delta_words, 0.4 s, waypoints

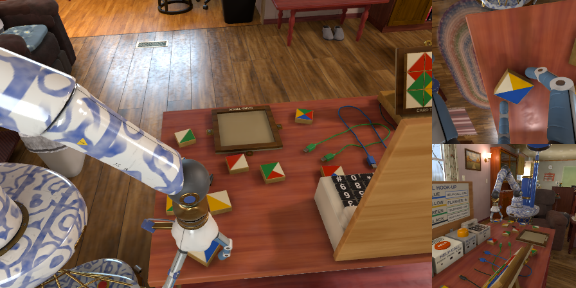R -64 626 302, -1 100 0, 53 1 85, 125, tips 0 -112 126, 43 25 146, -43 25 146. Base. Camera 1426, -3 69 72, 100 4 0

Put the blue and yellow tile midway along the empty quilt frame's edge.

R up 1 tipaway 0 close 11t500500500i493496501m507496501 B500500500
